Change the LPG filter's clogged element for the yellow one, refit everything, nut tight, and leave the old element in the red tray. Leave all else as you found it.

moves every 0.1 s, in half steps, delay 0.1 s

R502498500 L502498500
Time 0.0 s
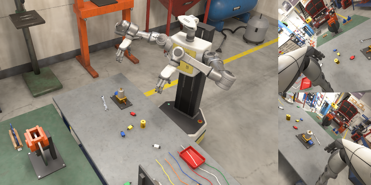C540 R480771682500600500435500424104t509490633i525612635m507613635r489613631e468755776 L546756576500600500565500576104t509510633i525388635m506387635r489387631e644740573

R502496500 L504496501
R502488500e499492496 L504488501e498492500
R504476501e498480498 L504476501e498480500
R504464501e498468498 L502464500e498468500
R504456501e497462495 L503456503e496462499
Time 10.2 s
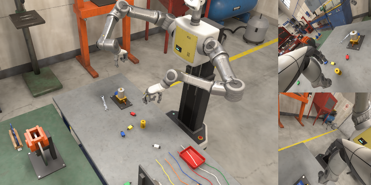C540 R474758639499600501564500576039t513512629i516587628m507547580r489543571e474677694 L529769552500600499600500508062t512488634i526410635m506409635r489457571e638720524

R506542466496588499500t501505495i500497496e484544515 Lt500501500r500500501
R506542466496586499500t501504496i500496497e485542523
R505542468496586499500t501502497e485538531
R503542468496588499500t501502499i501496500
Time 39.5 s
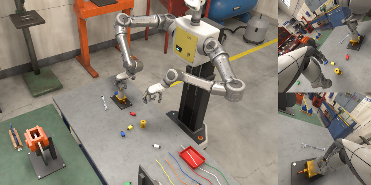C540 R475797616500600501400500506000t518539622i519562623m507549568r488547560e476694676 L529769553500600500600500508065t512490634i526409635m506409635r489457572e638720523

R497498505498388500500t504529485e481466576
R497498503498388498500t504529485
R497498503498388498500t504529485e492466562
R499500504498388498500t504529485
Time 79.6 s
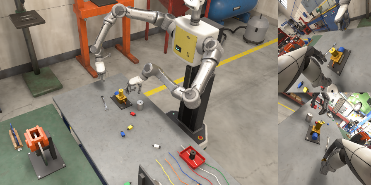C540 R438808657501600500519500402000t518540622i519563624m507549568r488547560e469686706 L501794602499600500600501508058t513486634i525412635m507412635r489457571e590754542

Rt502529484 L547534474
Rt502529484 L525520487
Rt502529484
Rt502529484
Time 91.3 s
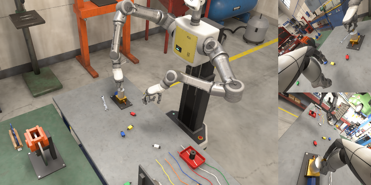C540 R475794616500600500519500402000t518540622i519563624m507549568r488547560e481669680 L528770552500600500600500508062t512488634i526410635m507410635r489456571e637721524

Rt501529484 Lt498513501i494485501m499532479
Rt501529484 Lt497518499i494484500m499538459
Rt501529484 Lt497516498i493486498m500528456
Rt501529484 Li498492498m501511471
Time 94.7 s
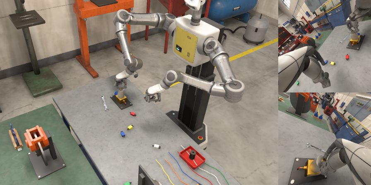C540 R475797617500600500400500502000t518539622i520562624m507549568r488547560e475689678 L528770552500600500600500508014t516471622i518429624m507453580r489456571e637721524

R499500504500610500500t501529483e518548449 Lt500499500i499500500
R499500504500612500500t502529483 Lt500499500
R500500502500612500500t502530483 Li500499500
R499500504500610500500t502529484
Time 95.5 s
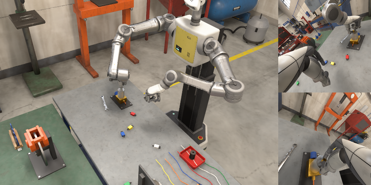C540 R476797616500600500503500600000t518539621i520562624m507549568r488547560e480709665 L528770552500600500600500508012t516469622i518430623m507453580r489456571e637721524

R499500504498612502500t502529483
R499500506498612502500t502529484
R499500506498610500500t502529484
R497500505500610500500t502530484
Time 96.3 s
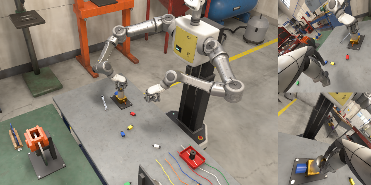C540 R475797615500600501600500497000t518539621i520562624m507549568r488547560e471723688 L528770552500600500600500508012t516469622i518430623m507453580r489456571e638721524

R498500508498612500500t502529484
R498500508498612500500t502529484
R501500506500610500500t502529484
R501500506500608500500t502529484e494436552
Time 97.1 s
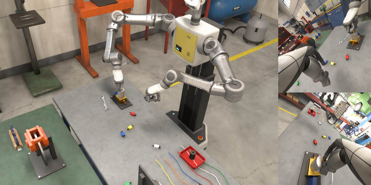C540 R475797616500600500510500401000t518539621i520562624m507549568r488547560e466705715 L528770553500600500600500508012t516469622i518430623m507453580r489456571e638721524

R508500502500544498500t502529484
R503498503502538500500t503529484
R501498504502526502500t503529484
Rt503529484
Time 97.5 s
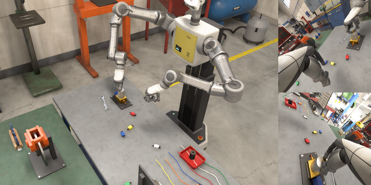C540 R475797616501600500478500402000t518539621i520562624m507549568r488547560e474678692 L528770552500600500600500508012t516469622i518430623m507453580r489456571e637721524

Rt503529484
Rt503529484
Rt503529484
Rt503529484
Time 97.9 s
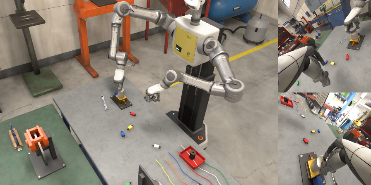C540 R475797616501600500476500403000t518540621i520562624m507549568r488547560e476675688 L528770552500600500600500508012t516469622i518430623m507453580r489456571e638721524

Rt501518492i502484492
Rt500503499i500497499e497508503
Rt500499500i501500500e497508503
Ri501501500e497508503
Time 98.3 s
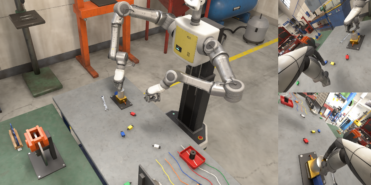C540 R475797616501600500476500403001t518539622i519563624m507549568r488547560e476675688 L528770552500600500600500508012t516469622i518430623m507453580r489456571e638721524

Rt500499500e495508503
Ri500501500
Rt500496500i500504500
Rt499491500i499509499m500499505r500498504
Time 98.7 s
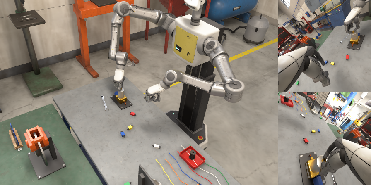C540 R475797616501600500476500403004t517537622i520565624m507549568r488547560e476675688 L528770552500600500600500508012t516469622i518430623m507453580r489456571e638721524

Ri498508499m500499506r500499505
Rt499495500i498505499m500500506r501499506
Ri499501500m500500507r501499506
hold
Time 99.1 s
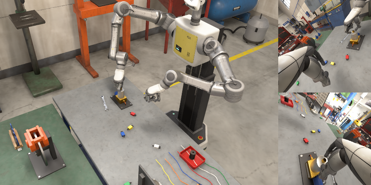C540 R475797616501600500476500403016t516529622i518573623m507548574r489546566e476675688 L528770552500600500600500508012t516469622i518430623m507453580r489456571e638721524

Rm500499505r500498504e497508503
Ri500499500e497506503
Rr500499502e494508507
Re494508507
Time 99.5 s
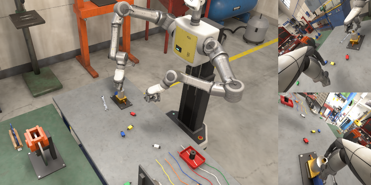C540 R475797616501600500476500403015t516529622i518573623m507547580r489543571e476675688 L528770552500600500600500508012t516469622i518430623m507453580r489456571e638722524

R502498502500492500500e483526531
R504498501500472500500e460568579
R502500502500448500500
R497498503500426500500e453650619
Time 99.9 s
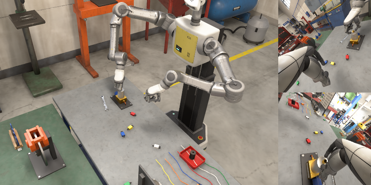C540 R476797616501600501489501401015t516529622i518572623m507547580r489543571e473680695 L528770552500600500600500508012t516469622i518430623m507453580r489456571e638721524

R492496506498412500500
R497496503498402500500
R502500502498394500500
R507498497498390498500
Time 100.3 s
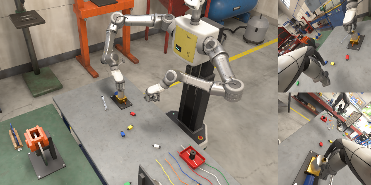C540 R474797616499600501552501415015t516529622i518572623m507547580r489543571e466707713 L528770553500600499600500508012t516469622i518430623m507453580r489456571e638721524

R507498497500388498500
R504498499500388498500e517522387
R504500499502388500500
R504498499502388500500
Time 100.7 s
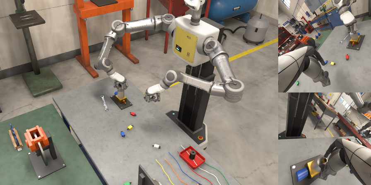C540 R475797616500600499597500478015t516529622i518572623m507547580r489543571e468717698 L528770552500600500600500508012t516469622i518430623m507453580r489456571e638721524

R506498501502386500500
R505498503503388503500
R505498503503388503500
R503496503503388503500
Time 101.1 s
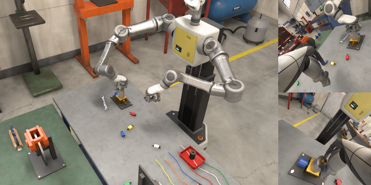C540 R475797616500600499584501555015t516529622i518572623m507547580r489543571e474717677 L528770552500600500600500508012t516469622i518430623m507453580r489456571e638721524

R502496502502388502500
R501498504502388502500
R501498506502386502500
R501498504502386502500e518444473
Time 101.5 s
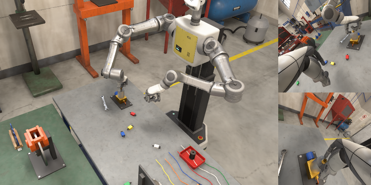C540 R476797616501600499519501598015t516529622i518572623m507547580r489543571e479710666 L528770552500600500600500508012t516469622i518430623m507453580r489456571e638721524

R501498504502388502500
R501496504502388502500e503450503
R499496504500388502500
R497498503500388502500
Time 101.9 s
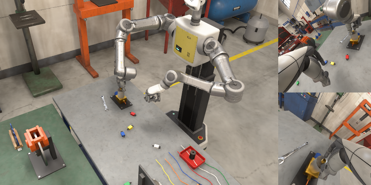C540 R476797617501600500441501581015t516529622i518572623m507547580r489543571e481699664 L528770552500600500600500508012t516469622i518430623m507453580r489456571e637721524

R497498503500390502500
R499496504500390500500
R499496504500392500500
R502498502498410500500
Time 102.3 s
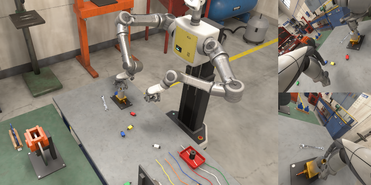C540 R475797617500600501401500513015t516529622i518572623m507547580r489543571e479688671 L528770552500600500600500508012t516469622i518430623m507453580r489456571e637721524

R502498502498434500500
R499498504498464500500
hold
hold
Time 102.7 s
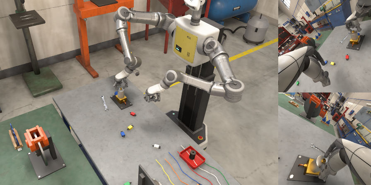C540 R475797617500600500404500472015t516529622i518572623m507547580r489543571e476684679 L528770552500600500600500508012t516469622i518430623m507453580r489456571e638721524

hold
R500500502500500500500
Rt500501500i500499500
Rt501504500i501496500
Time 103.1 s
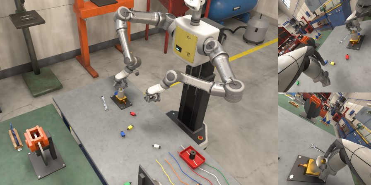C540 R475797617500600500404500472015t516529622i518572623m507547580r489543571e476684680 L528770552500600500600500508012t516469622i518430623m507453580r489456571e638721524

hold
Rt500504500i500495500
Rt501504500i500496500
Ri500496500
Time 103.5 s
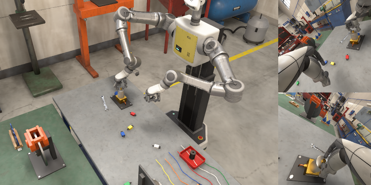C540 R475797617501600500404500472008t517533622i518567623m507547580r489543571e476684680 L528770552500600500600500508012t516469622i518430623m507453580r489456571e638721524

Rt501504500i501495500
Rt501504500i501495500
Rt500499500i501495500
Rt500504499i500496498
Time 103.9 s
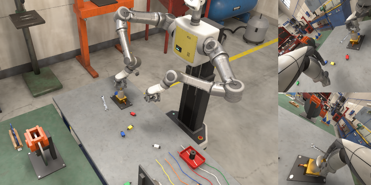C540 R475797617500600500404500472003t517536622i519562624m507547580r489543571e476684680 L528770552500600500600500508012t516469622i518430623m507453580r489456571e638721524

Rt501515494i502485491m500500498r500501497
Rt503526488i505477484m500500496r500500497
R502498502500504500500t503529486i506475482r500500497
R502498502500522500500t503528487i506475483m500500497r500500497
R502498502500546500500t503528487m500500497r500500497
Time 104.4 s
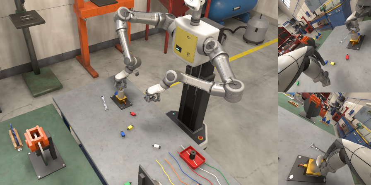C540 R475797617501600500403501475000t518538621i519561623m507547576r489543568e476684679 L528770552500600500600500508012t516469622i518430623m507453580r489456571e638721524

R502498502500574500500t503528487m500500497r500500497
R502498502500596500500t503528487m500500497r500500497e516538448
R502498500500608500500t503528487m500500497r500501497
R502498500500610502500t503528486m500500497r500501497
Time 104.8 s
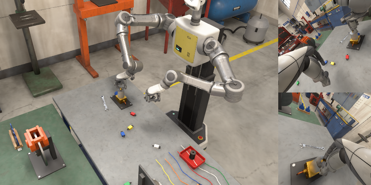C540 R475797617501600500405501530000t518538622i519561623m507547573r489544564e479689672 L528770552500600500600500508012t516469622i518430623m507453580r489456571e638721524

R500498500500610502500t503528486m500500497r500501497
R500500500500610500500t503528486m500501497r500501498
R500500500498610500500t503528486
R498500502498610500500t503528486r500502499
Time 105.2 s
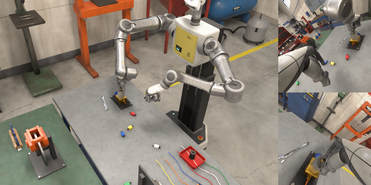C540 R476797617500600500455500589000t518538622i519561623m507548569r489545561e481700665 L528770552500600500600500508012t516469622i518430623m507453580r489456571e637721524

R498500502498610500500t503528486
R498500502500610500500t503528486
R496500501500610500500t503528486
R496500501500610502500t503528486
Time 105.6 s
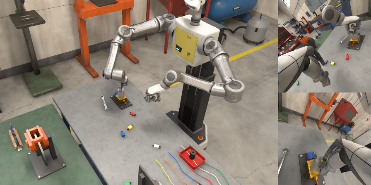C540 R476797616500600500531500595000t518538622i519561623m507548568r489547560e480711665 L528770552500600500600500508012t516469622i518430623m507453580r489456571e637721524

R495500503498610502500t503528486e477532546
R495500503498610500500t503528486
R495500505498610500500t503528486
R495500505500610500500t503528486
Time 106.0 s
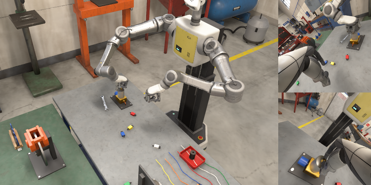C540 R476797615500600500589500545000t518538621i519561623m507548568r489547560e475718675 L528770552500600500600500508012t516469622i518430623m507453580r489456571e637721524

R495500505500612500500t503528486
R494500507498612500500t503528486
R496500507498612500500t503528486
R496500507498610500500t503528486
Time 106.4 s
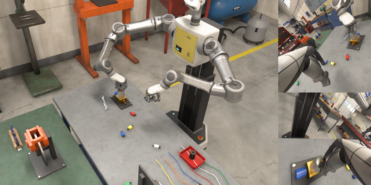C540 R475797615500600501595501468000t518539622i519561623m507548568r489547560e469720695 L528770552500600500600500508012t516469622i518430623m507453580r489456571e638721524

R496500507498610500500t503528486e489470588
R498500508498610500500t503528486
R498500508498606500500t503527486
R501500506500598500500t503527486
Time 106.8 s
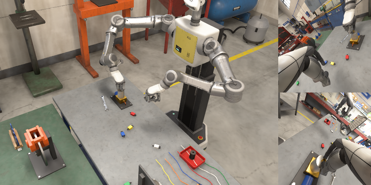C540 R475797615500600501544501410000t518539621i519561623m507548568r489547560e466713713 L528770552500600500600500508012t516469622i518430623m507453580r489456571e638722524

R503500507500580500500t503528486
R503500505498556500500t503528487
R505500505498540500500t503528487
R505498505500536500500t503528486
